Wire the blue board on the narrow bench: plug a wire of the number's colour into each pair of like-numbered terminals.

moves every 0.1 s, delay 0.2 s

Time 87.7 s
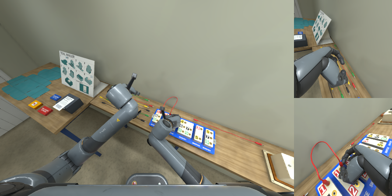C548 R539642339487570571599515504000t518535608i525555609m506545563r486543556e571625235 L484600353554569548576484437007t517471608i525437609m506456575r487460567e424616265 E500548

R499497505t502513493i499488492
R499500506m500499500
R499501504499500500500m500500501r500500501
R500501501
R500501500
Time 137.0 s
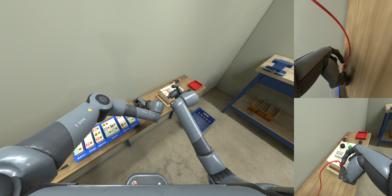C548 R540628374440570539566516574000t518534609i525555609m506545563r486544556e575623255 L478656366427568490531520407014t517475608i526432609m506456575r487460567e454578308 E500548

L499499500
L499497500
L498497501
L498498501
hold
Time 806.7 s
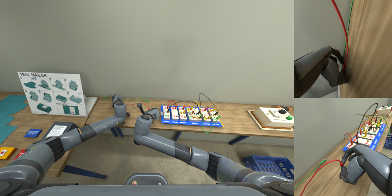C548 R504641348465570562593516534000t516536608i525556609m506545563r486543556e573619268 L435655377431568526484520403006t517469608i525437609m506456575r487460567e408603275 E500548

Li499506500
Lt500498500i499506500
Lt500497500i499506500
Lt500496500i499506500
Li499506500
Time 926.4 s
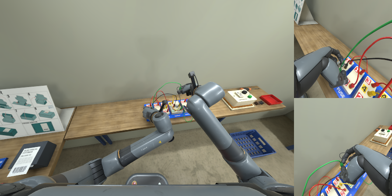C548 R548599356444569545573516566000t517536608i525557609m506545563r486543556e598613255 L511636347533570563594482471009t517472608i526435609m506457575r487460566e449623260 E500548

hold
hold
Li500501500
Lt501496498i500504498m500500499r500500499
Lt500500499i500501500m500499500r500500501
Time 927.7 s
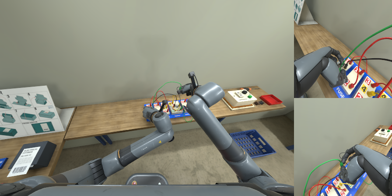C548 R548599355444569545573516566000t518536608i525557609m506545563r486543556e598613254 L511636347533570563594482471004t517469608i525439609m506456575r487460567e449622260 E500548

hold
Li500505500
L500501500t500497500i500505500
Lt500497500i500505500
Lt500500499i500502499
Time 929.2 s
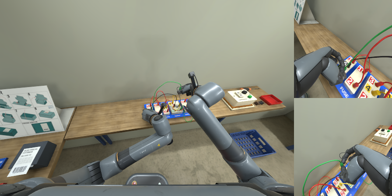C548 R548599356444569545573516566000t517536608i525557609m506545563r486543556e598613254 L510638345533570564594482471000t518460605i524450607m506456568r487460560e448623258 E500548

L502507503500500500500t501500500i500499501r500500501
Lt501495498i500503499m500500498r500500498
Lt502491496i500507497m500500497r500500497
Lt502490495i499508496m500500497r500500497
Lm500500497r500500497
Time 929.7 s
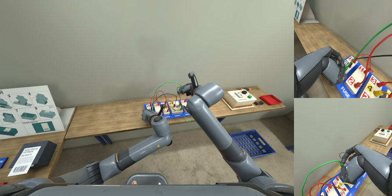C548 R548599356444569545573516566000t516536608i525557609m506545563r486543556e598613255 L509640345533569564594482471000t517461607i524450607m506456574r487460566e448623257 E500548

L501501502500500500500m500500497r500500497
Lm500500497r500500497
L501501502m500500497r500500497
Lt502493497i499507496m500500497r500500497
Li499506496m500500497r500499497
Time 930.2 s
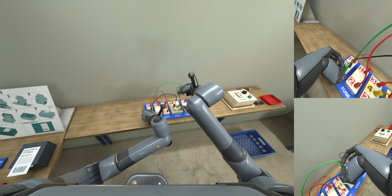C548 R548599356444569545573516566000t516536608i525557609m506545563r486543556e598613254 L509640344533569565594482471000t516459606i524451607m506456569r487460561e447624256 E500548

L500500501t502494497i500505497m500500497
Lt501499499i500501499m500500497r500499497
Lt501502501i500498501m500500497r500499498
Lm500499500r500499501
Lt500501500m500500503r500500503
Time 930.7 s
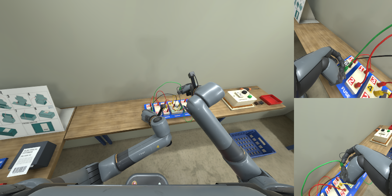C548 R548599356444569545573516566000t516536608i525557609m506545563r486543556e598613254 L509640344533569564594482471000t516460606i524450607m506456564r487459556e447624256 E500548

L500500500m500500504r500500504
hold
Lt501500500m500500502r500500502
hold
Lr500501501
L501501502t500502501i500496502m500500503r500501502
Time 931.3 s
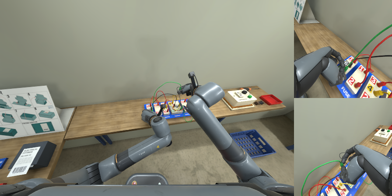C548 R548599356444569545573516566000t516536608i525557609m506545563r486543556e598613254 L509639344533569564594482471000t517462606i524449607m506456568r487458561e447624256 E500548

Lt500506501i501491502m500500505r500501505
Lt500508501i501488502m500500506r500501505
hold
Lt500503500
L500499500t501500500i500499500r500500501
Li500501500
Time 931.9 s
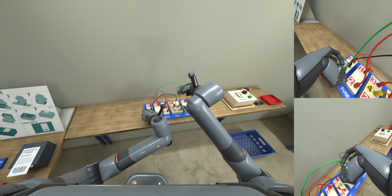C548 R548599355444569545573516566000t516536608i525557609m506545563r486543556e598613254 L509640345533569564594482471005t517469607i525438609m506456574r487460566e447623256 E500548

L501497501
L504495505
L505494507
L503496504
hold
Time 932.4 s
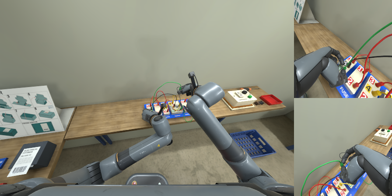C548 R548599356444569545573516566000t516536608i525557609m506545563r486543556e598613254 L510638346533569564594482471005t518469607i525438609m506456575r487460567e448623257 E500548

hold
Lt500496500i500504500
Li500505500
Li500505500
Lt500497500i500505500
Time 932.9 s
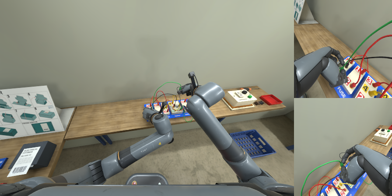C548 R548599356444569545573516566000t516536608i525557609m506545563r486543556e598613254 L511637347533569564594482471004t518468607i525439609m506456575r487460567e449623258 E500548

Li500505500
Lt500497500i500505500
Lt500500499i500502499
Lt501496497i500505496m500500498r500500498
Rt505513492 Lt501491495i499508494m500500497r500500497
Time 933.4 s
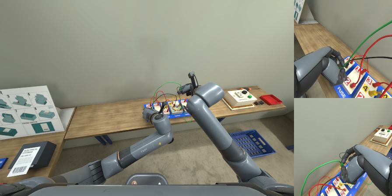C548 R548599356444569545573516566000t516536608i525557609m506545563r486543556e598613254 L511637347533569564594482471000t517465608i525446610m506456575r487460567e449623258 E500548

Lt502489495i500509494m500500497r500500497
Li499509494m500500497r500500497
Lm500500497r500500497
L499501501i499509495m500500497r500500497
L499502501m500500497r500500497
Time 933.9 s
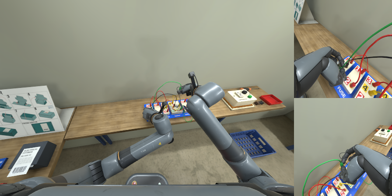C548 R548599356444569545573516566000t517536608i525557609m506545563r486543556e598613254 L511637347533569564594482471000t517464607i524448608m506456571r487460563e449623258 E500548

L499504501t502489496m500500497r500500497
L499506500t502489495m500500497
L498507500i499509495m500500497r500499498
L498509501
L498510501
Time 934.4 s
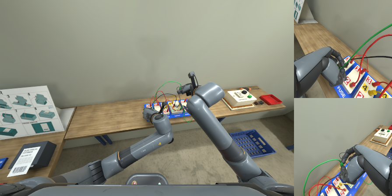C548 R548599356444569545573516566000t517536608i525557609m506545563r486543556e598613254 L511638347534568565594482470000t517464607i524449608m506456566r487460559e449623258 E500548

Lm500499499r500499499
L498509501
hold
hold
L499511502
L499514502
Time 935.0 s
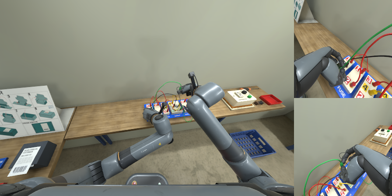C548 R548599356444569545573516566000t517536608i525557609m506545563r486543556e598613255 L511638347534568565594482470000t517465607i524450607m506455564r487458557e449623258 E500548

L499516501
L499517501
hold
hold
L499517501
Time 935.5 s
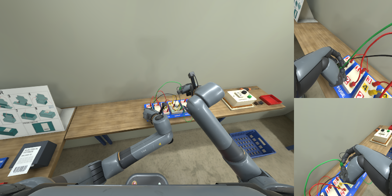C548 R548599356444569545573516566000t517536608i525557609m506545563r486543556e598613255 L511639348534568565594481470000t517465606i524450606m506455564r487458557e449623259 E500548

L500517502
L500518503
L500518503
R501501503
L500518502
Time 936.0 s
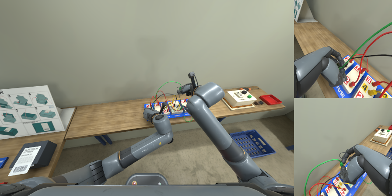C548 R548599356444569545573516566000t517536608i525557609m506545563r486543556e598613255 L512639348534568565594481470000t517465606i524450605m506455564r487458557e450623259 E500548

hold
hold
L499519502
hold
L499520503
R500502504 L498520503
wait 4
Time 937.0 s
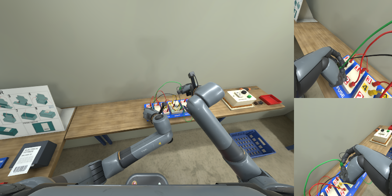C548 R548599356444569545573516566000t517536608i525557609m506545563r486543556e598613255 L511639349534568565594481470000t517465605i524451605m506455564r487458557e450623259 E500548

hold
Lt501490497i500507496r500499500
Rt502513492
Lt501490496
Lt501489495i499508494
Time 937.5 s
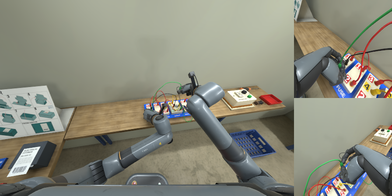C548 R548599356444569545573516566000t517536608i525557609m506545563r486543556e597613255 L511643348533569564594482471000t518461606i524452608m506455564r487458556e450623259 E500548

hold
hold
L497501501
L498497501t501494497i500504496m500501502r500501502
L498493500t500503499i501494499m500500505r500501506
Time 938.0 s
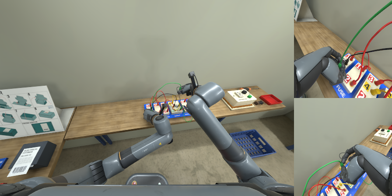C548 R548599356444569545573516566000t516536607i525557609m506545563r486543556e597613255 L511643348533569564594482471000t518460607i524452608m506455564r486458556e450623258 E500548

L499491500t499510502i501486501m500502508r500501509e498499504
L499491499t499511502i501486501m500501508r500501506
L499492499t500508501i501490501m500500506r500501505
R501500499 L498492495t500503500
L495493491i500499500r500500502
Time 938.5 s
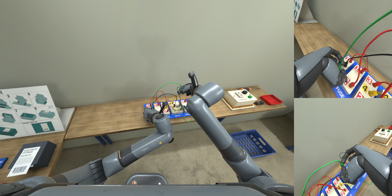C548 R548599356444569545573516566000t516536607i525557609m506545563r486543556e598613254 L512639348533569564594482471005t517469608i525439609m506457573r487459564e450623259 E500548

L493495488
L493497488
L495498493
hold
hold
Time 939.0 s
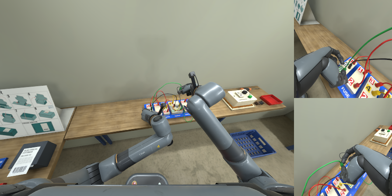C548 R548599355444569545573516566000t516536607i525557609m506545563r486543556e598613254 L509636343533569564594482471008t517471608i525436608m506456575r487460566e447624256 E500548

hold
R499500500t505513493
hold
L500501500
hold
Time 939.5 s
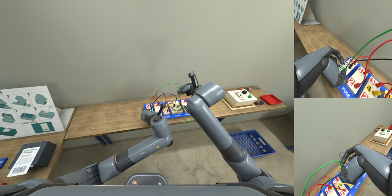C548 R548599355444569545573516566000t517536608i525557609m506545563r486543556e598613254 L508636343533569564594482471008t517471608i525436608m506456575r487460566e447624256 E500548

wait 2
Lt500498499
Lt501495498i500504499m500501499r500500499
Lt500498499i500501500m500501500r500500501
Lt501496498i500504498m500500498r500500499
L501501502t500501501i500500501m500500501r500500501
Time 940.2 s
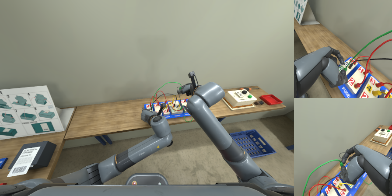C548 R548599355444569545573516566000t517536608i525557609m506545563r486543556e598613254 L508636343533569564594482471006t517469607i525437608m506456574r487460566e447624256 E500548

L504503507t500500501i500502500m500500501r500500499
L505504508i500500501r500500501
L503503504t500496501i500504501
Li500504501
Lt500496500i500505500
